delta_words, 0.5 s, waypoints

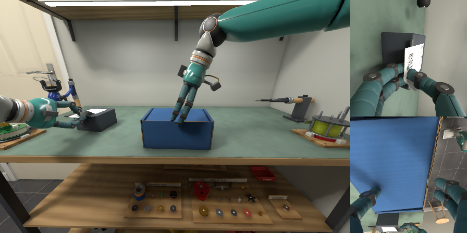R 10 114 358, -38 92 0, -4 -2 -100, 93, tips 0 -57 145, 12 53 147, -12 53 147. L -368 152 424, 16 40 90, 7 -92 39, 0, tips 0 6 145, 12 -8 147, -12 -5 145. Base. Head 0 20. Camera 1011, 0 34 94, 100 0 0

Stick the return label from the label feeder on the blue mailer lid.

R right 1 down 4 near 1 tipnear 1 close 15t500505501i500500500m500500500 L down 1 tipaway 0t500502500i500498500m500498500 B500500500
